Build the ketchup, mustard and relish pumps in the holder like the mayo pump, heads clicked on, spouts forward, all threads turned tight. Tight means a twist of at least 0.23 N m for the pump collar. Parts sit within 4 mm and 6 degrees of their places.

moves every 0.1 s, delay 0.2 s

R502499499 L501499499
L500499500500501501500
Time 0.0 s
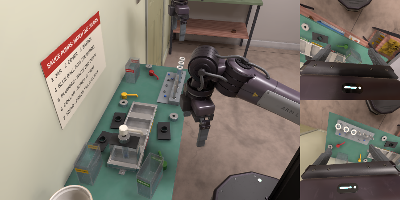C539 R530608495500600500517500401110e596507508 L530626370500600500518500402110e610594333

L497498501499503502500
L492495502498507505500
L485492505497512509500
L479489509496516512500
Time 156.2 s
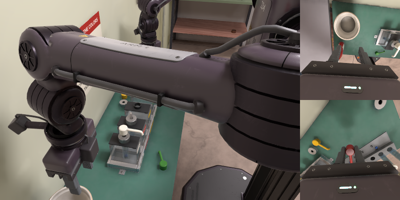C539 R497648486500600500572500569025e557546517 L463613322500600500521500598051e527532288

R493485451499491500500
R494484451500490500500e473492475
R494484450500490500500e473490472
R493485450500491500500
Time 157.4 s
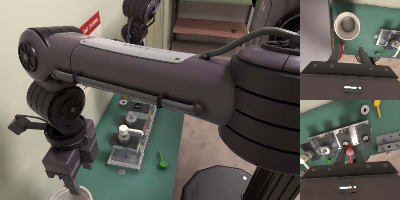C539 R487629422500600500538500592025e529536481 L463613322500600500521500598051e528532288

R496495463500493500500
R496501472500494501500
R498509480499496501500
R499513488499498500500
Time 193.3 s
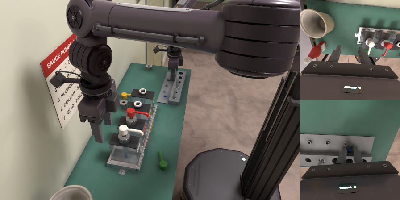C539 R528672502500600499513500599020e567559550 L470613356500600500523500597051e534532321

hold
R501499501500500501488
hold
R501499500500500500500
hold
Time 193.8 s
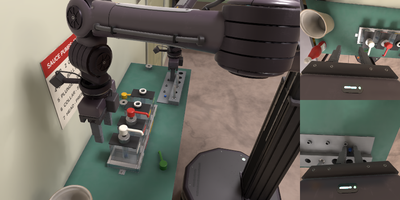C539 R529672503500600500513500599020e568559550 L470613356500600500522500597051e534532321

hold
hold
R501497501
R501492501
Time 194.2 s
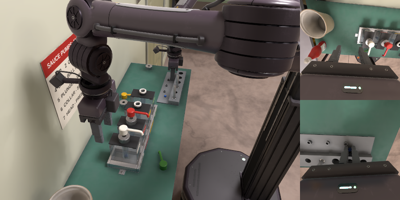C539 R528672502500600500513500599010e567559550 L470613356500600500522500597051e534532321

R501483500
R501475499
R499468496500498500500e501484502
R497465491500497500500e497483500
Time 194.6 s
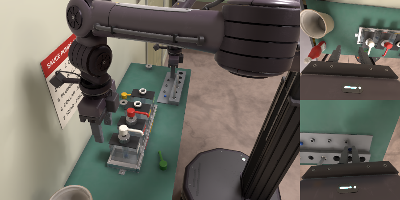C539 R528667503500600500513500599010e568558550 L470613356500600500522500597051e534532321

R493467484500495501500e490485494
R488473475500491502500
R484479466500488502500
R481484459500486502500
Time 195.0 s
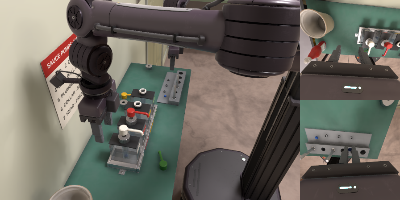C539 R526652497498600499507501600010e568551551 L470613356500600500522500597051e534532321

R478487455500485503500
R478488454500485503500
R479488454499485503500e469494465
R479488454499485503500e472492464
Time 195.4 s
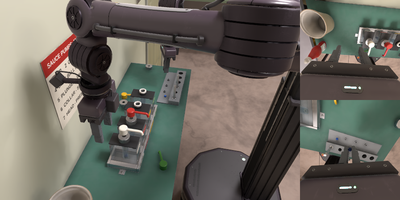C539 R515645476495600499482500598010e551548537 L470613356500600500522500597051e534532321

R479489455499485503500
R479489455499485503500
R479488455498485503500
R479488454498484503500
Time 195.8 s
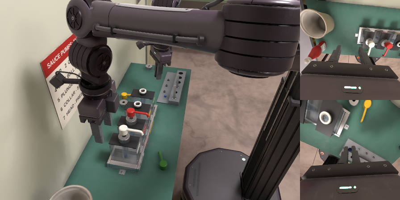C539 R506641458492600497463500593010e542545525 L470613356500600500522500597051e534531321

R480488455498485503500
R480488456498485503500
R481491459498486503500
R484496464498488502500
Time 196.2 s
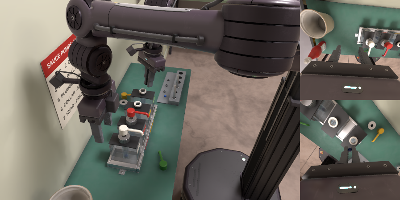C539 R497636438489599492442500582010e535544509 L470613356500600500523500597051e534531321

R487502471499490502500
R491509480499493502500
R495511487499496501500
R498509493499498501500
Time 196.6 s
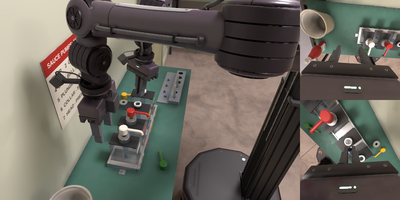C539 R489636423488599488429500570010e532543494 L470613355500600500522500597051e534531321

R500506497
R501502500500499500500
hold
R501499501
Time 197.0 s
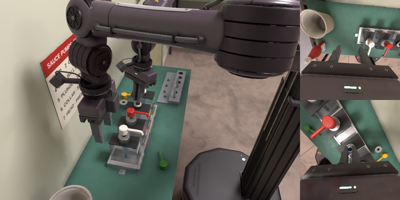C539 R488639420488598487427500568010e531546490 L470613356500600500523500597051e534531321

hold
R501501501
R502504502
R502505503
R501504502
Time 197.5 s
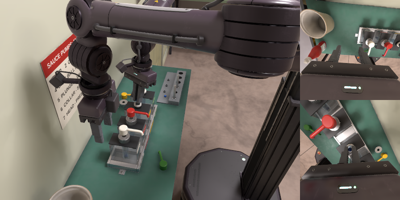C539 R488640420488598487426500567010e531546489 L470613356500600500522500597051e534531321

R501503501
hold
hold
hold
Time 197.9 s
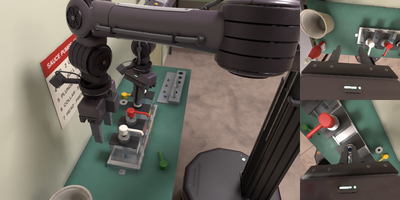C539 R488642420488598487426500567010e531547490 L470613356500600500522500597051e534531321

hold
hold
R502499502
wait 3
R501499501500500500515 L501499501500500500473
hold
hold
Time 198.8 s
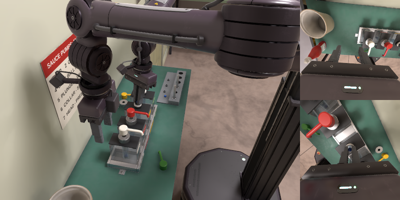C539 R488642420488598487426500567010e531547490 L470613356500600500522500597051e534531321

hold
hold
hold
hold
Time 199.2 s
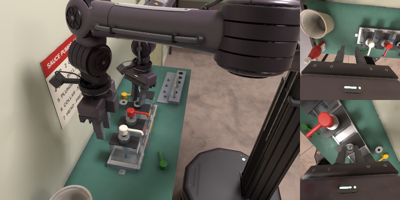C539 R488642420488598487426500567025e531547490 L469613356500600500522500597024e534531321

hold
R502496501
R502490502
R502482504500501500500 L504499503
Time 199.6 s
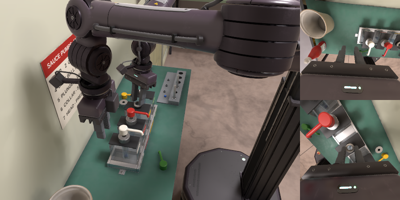C539 R488642420488598487426500567025e531547490 L469613356500600500523500597024e534531321

R502475507 L508500508
R504473515500501500500 L513502514
R506475526500502500500e505482521 L519505521500501500500
R508481537501503499500e507486528 L525507530500502500500
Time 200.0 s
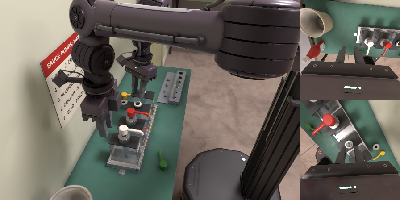C539 R488633423488598487427500568025e532544492 L471614358500600500522500597024e534531321

R510487546501504498500e509492534 L531509538500503500500
R511491551501505498500 L534511544500504500500
R511492553502505498500 L536512549500506500500
R511493553502504498500 L537513552500509500500e482495518
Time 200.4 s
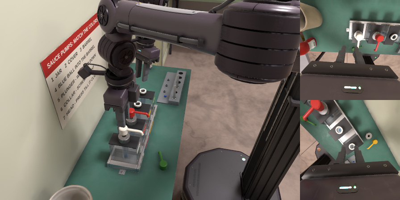C539 R492626440489599489431500572025e535537506 L483618372500600500526500597024e534533320

R512493553502504498500 L537513553500511500500e477493526
R512493553502505498500 L535513554500513500500e473494534
R511493553501505498500 L533514556501515500500e471496541
R511493553501504498500e526490528 L531514556501517500500e470498548
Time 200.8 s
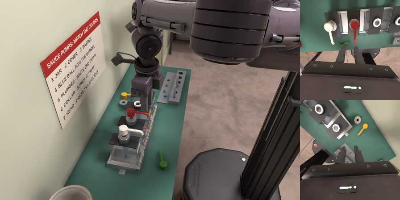C539 R496623463491599492436500577025e544535524 L499624394500600500540501592024e527531328

R512493553502504498500e527485524 L529513557500520500500e471500554
R512493552502505498500e527490523 L528514558500522500500e475503560
R511493552502505498500e527497522 L527514558501525500500e481505563
R511492553501504498500e527500521 L524514557501526500500e487506563
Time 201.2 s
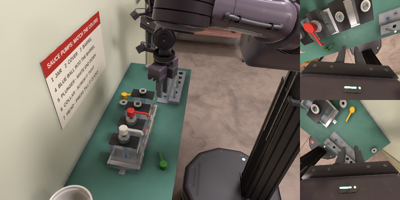C539 R502620489494600495442500582025e559530540 L513631422500600499567501574024e511530356

R511492552501504498500e526501519 L521513554500526500500e493507561
R511493551502505498500e524501515 L518513548500525500500e498507555
R511493550502505498500e522502513 L514513541501523500500
R510492546502504498500e519502510 L510514532501519500500
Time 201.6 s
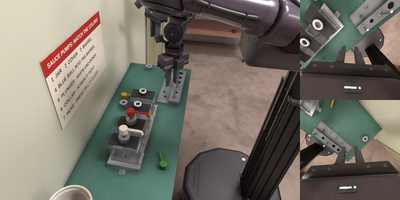C539 R506617510496600496447501585025e569530548 L522636444500600499588500547024e508532377

R510494541502504498500e515501507 L507514523501515500500
R507495534501503499500 L505513516501510500500
R506495527501502499500 L503510509500506500500
R505496520501502499500 L502506504500504500500
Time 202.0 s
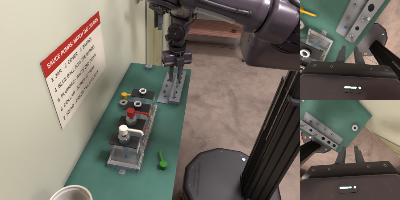C539 R510615530499600498453501588025e579531553 L526643458500600500598500522024e510535395

R504497513
R502498507
hold
R501499499
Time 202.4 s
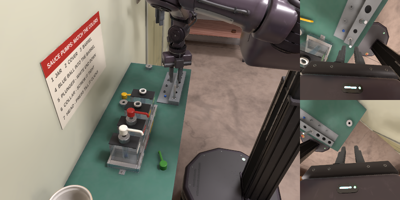C539 R512614538499600499454501589025e583531554 L527645460500600500599500517024e510537398

hold
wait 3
R501499497
R500499496
hold
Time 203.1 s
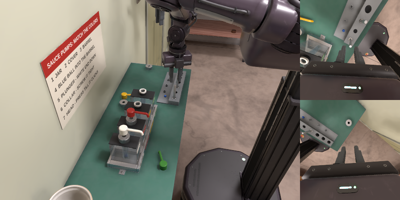C539 R512614539499600499455501589025e583531554 L527645460500600500599500517024e510537398

hold
hold
L502505499
L503511499
L502516499
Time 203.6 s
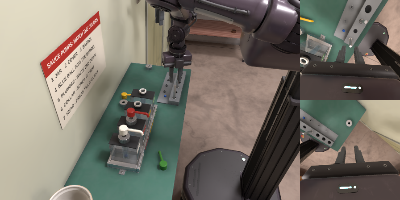C539 R512614538499600499455501589025e583531554 L527645460500600500599500517024e510537398

L501518499
L501515499
L501509499501500501500
L501504499
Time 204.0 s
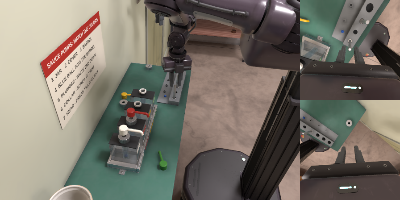C539 R512614538499600499455501589025e583531554 L527653460500600500599500517024e510542401

hold
hold
L500499499500500500476
hold
hold
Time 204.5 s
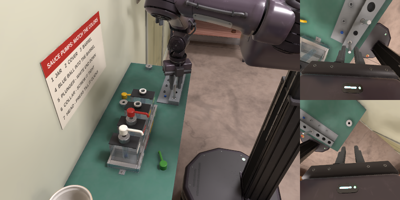C539 R512614538499600499455501589025e583531554 L527655460500600500599500517024e510543401

hold
hold
hold
hold
